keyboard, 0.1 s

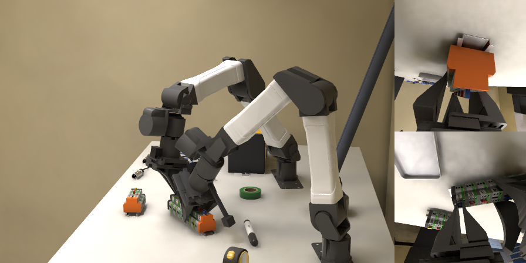R -56 564 1665, -17 98 -11, 50 -1 -86, 10. L -14 608 1583, -33 76 56, -88 -2 -48, 47. Camera 630, 0 24 97, 100 1 0

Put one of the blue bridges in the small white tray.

R> r18 k1 j1 x10 L> d1 f2 x11
